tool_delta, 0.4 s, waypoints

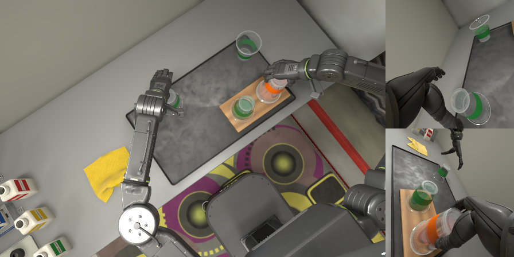R 262 872 298, 0 100 0, -96 0 28, 59, tips 13 2 104, 18 72 105, 3 74 105, -11 69 102, -23 69 92. L -105 881 264, 0 100 0, -12 0 -99, 81, tips 12 28 92, 17 -106 93, 3 -107 94, -10 -107 91, -25 -102 74. Base. Camera 1025, -2 99 16, 100 2 0

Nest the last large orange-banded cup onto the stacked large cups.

R499500502500500500486t500504501i500498500m500499500r500499500l500500500 L500500510t500498502i500502502m500503502r500502502l501503503 B500500500
